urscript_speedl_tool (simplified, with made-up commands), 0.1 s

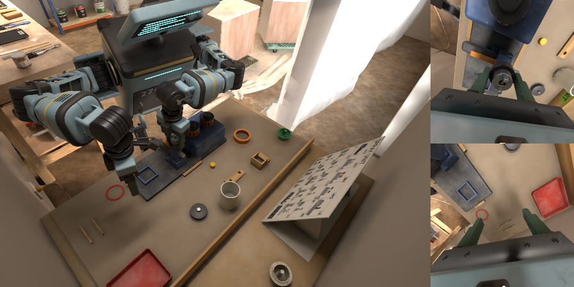R -213 600 400, 0 100 0, 43 0 -90, 85. L -115 674 616, 0 100 0, 82 -1 -58, 51. Base. Camera 835, 4 74 67, 100 -5 0

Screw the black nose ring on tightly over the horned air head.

right: speedl(in_tool([0.000, 0.000, 0.000, 0.00, 0.00, 0.00]), a=5)
right: rq_move(57)
left: speedl(in_tool([0.000, 0.000, 0.000, 0.00, 0.00, 0.00]), a=5)
left: rq_move(147)
set_base([0.000, 0.000, 0.00])
